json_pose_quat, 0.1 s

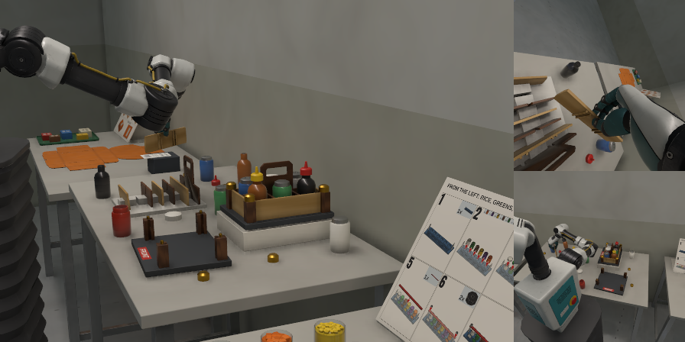R 486 -485 1064, 22 -15 -96, 63 78 2, 0, tips 15 40 124, 24 55 125, 6 54 125, -10 40 61, -19 36 59. Base. Camera -1688 -527 1431, 97 -11 -23, -12 -99 -2
{"arm": {"position": [0.486, -0.485, 1.064], "rotation": [0.128, 0.330, 0.935, -0.032], "gripper": 0.000, "thumb": [0.015, 0.040, 0.124], "index": [0.024, 0.055, 0.125], "middle": [0.006, 0.054, 0.125], "ring": [-0.010, 0.040, 0.061], "little": [-0.019, 0.036, 0.059]}, "base": [0.000, 0.000, 0.000]}

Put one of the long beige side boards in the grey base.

{"arm": {"position": [0.485, -0.485, 1.064], "rotation": [0.128, 0.334, 0.933, -0.032], "thumb": [0.017, 0.062, 0.116], "index": [0.022, 0.045, 0.122], "middle": [0.005, 0.044, 0.120], "ring": [-0.010, 0.040, 0.060]}, "base": [0.004, 0.005, -0.020]}
